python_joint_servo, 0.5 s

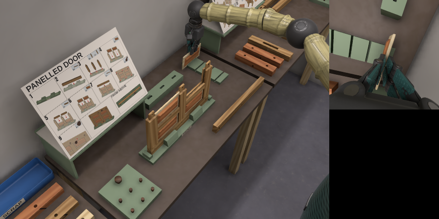R joints 106 38 51 48 -61 -76 -84, 969 -534 95, 4 0 -100, 100 -7 4, 6. Torso joints 561. Camera 285 661 1187, 38 -54 -75, -81 -58 0
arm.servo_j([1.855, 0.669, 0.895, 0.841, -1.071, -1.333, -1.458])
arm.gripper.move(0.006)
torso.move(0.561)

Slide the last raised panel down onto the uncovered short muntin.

arm.servo_j([1.953, 0.676, 0.915, 0.877, -1.088, -1.426, -1.427])
arm.gripper.move(0.000)
torso.move(0.562)
